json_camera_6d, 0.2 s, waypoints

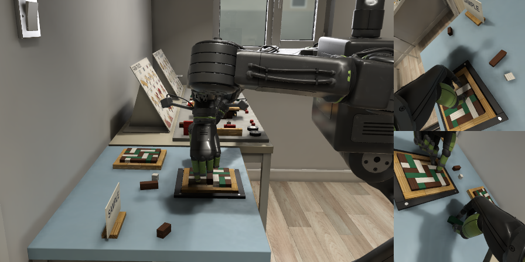R 20 76 1159, -1 96 28, -84 15 -52, 4, tips 15 32 124, 16 57 125, 7 44 67, -9 40 59, -21 39 54. L 4 114 974, 0 83 56, 2 -56 83, 11, tips 15 -28 124, 15 -65 125, 6 -43 74, -10 -40 66, -22 -39 60. Base. Camera 419, 1 -96 -28
{"right": {"position": [0.020, 0.076, 1.159], "rotation": [0.540, 0.242, -0.806, -0.842, 0.146, -0.520], "gripper": 0.004, "thumb": [0.015, 0.032, 0.124], "index": [0.016, 0.057, 0.125], "middle": [0.007, 0.044, 0.067], "ring": [-0.009, 0.040, 0.059], "little": [-0.021, 0.039, 0.054]}, "left": {"position": [0.004, 0.114, 0.974], "rotation": [-1.000, -0.014, 0.012, 0.018, -0.560, 0.828], "gripper": 0.011, "thumb": [0.015, -0.028, 0.124], "index": [0.015, -0.065, 0.125], "middle": [0.006, -0.043, 0.074], "ring": [-0.010, -0.040, 0.066], "little": [-0.022, -0.039, 0.060]}, "base": [0.000, 0.000, 0.000]}

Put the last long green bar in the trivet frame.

{"right": {"position": [0.020, 0.076, 1.159], "rotation": [0.539, 0.242, -0.806, -0.842, 0.146, -0.519], "gripper": 0.000, "thumb": [0.016, 0.043, 0.121], "index": [0.017, 0.046, 0.121], "middle": [0.007, 0.044, 0.065], "ring": [-0.009, 0.040, 0.058], "little": [-0.021, 0.040, 0.053]}, "left": {"position": [0.004, 0.114, 0.974], "rotation": [-1.000, -0.014, 0.012, 0.018, -0.560, 0.828], "gripper": 0.011, "thumb": [0.015, -0.029, 0.125], "index": [0.014, -0.065, 0.125], "middle": [0.006, -0.044, 0.075], "ring": [-0.010, -0.040, 0.065], "little": [-0.021, -0.039, 0.060]}, "base": [0.000, 0.000, 0.000]}
